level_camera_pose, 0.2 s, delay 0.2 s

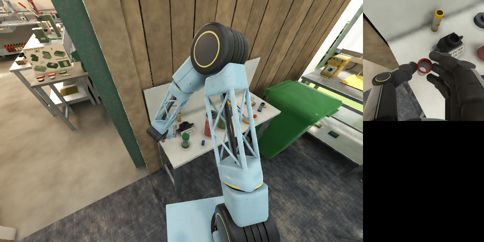R -97 744 631, 9 75 66, 100 -6 -7, 29, tips 0 -26 175, 30 20 177, 0 27 179, -30 19 177. Camera 876, 0 71 70, 100 0 0
R476686408509575566600494493029t500500500i500500500m500500500r500500500

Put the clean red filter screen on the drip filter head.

R476685408509575566600494493015t500506499m500491498r500499500
